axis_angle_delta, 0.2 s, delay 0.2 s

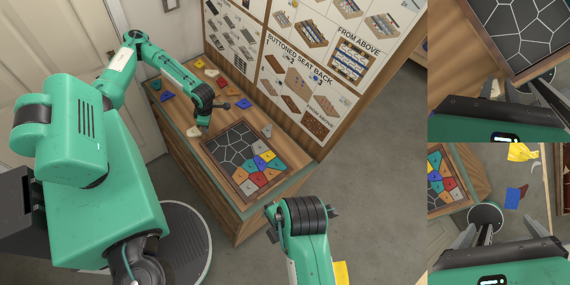R 403 -288 297, 0 0 -100, 0 -100 0, 110. L 432 242 91, 1 0 -100, -58 -81 0, 27. Base. Camera 215 -320 965, 21 47 -86, 90 -44 -2

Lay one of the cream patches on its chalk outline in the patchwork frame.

right position: 0.0 0.0 0.0; rotation: -1.00 -0.05 -0.03 0.1
left position: -5.1 4.7 -3.0; rotation: 0.52 0.35 -0.78 0.7
base: 0.0 0.0 0.0
